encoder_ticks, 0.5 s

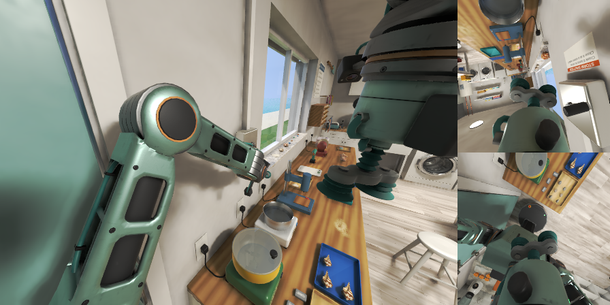R joints 161 3 59 72 -67 -106 -102, 315 31 1533, 0 10 -100, 70 -71 -7, 40. L joints 154 6 8 104 19 14 -24, 694 291 1318, 88 18 -44, 2 91 42, 40. Torso joints 786. Camera 125 56 1628, 75 56 -35, 59 -80 0
3883,2087,2716,2864,1280,842,888,40,3797,2114,2134,3233,2261,2210,1777,40,786

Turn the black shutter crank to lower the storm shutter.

3882,2085,2716,2861,1282,842,887,40,3709,2058,2115,3196,2424,2390,1981,40,786
